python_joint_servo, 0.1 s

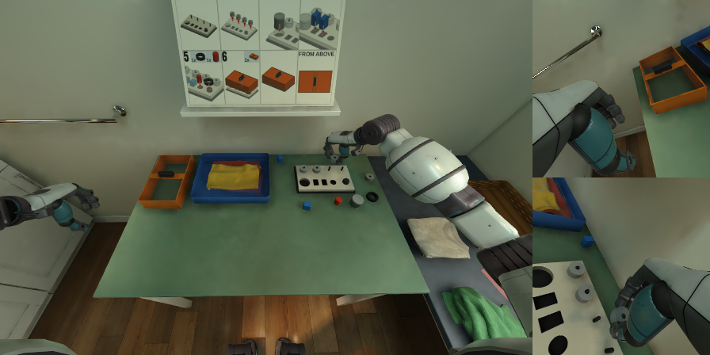R joints 52 46 -36 95 54 -61 -10, 758 -301 84, 6 -10 -99, 81 59 -1, 27, tips 21 32 153, 30 78 155, 6 80 155. L joints 38 111 -58 130 30 -32 85, 440 548 161, -1 -1 -100, -97 -26 1, 56, tips 22 -19 154, 30 -96 155, 6 -96 155. Torso joints 510. Base. Head 0 52. Camera 170 0 693, 61 0 -79, 0 -100 0
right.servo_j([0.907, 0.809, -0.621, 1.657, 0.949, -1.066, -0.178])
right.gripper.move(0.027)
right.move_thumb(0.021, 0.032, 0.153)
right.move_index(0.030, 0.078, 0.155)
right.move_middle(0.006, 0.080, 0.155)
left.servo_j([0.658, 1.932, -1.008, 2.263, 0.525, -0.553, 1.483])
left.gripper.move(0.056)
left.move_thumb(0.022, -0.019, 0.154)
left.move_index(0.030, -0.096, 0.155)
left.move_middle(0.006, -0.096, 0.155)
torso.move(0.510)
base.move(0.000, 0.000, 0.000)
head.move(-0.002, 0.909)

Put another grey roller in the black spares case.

right.servo_j([0.878, 0.804, -0.619, 1.721, 0.816, -1.093, 0.024])
right.gripper.move(0.012)
right.move_thumb(0.023, 0.048, 0.150)
right.move_index(0.029, 0.069, 0.152)
right.move_middle(0.006, 0.075, 0.153)
left.servo_j([0.659, 1.932, -1.007, 2.264, 0.525, -0.553, 1.483])
left.move_middle(0.006, -0.095, 0.154)
